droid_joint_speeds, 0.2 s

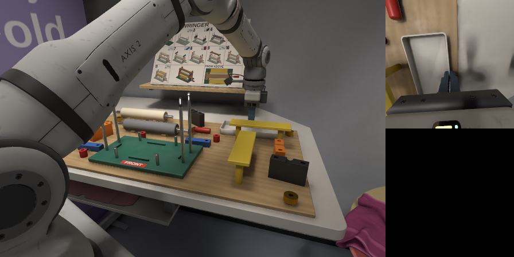R joints -1 51 67 0 61 71, 740 14 30, 1 1 -100, 94 35 1, 3. Torso joints 380. Camera 41 -282 299, 73 58 -36, 62 -79 -2

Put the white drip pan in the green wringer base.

[0.00, -0.05, 0.02, 0.00, 0.03, 0.00, 1.00, 0.000]
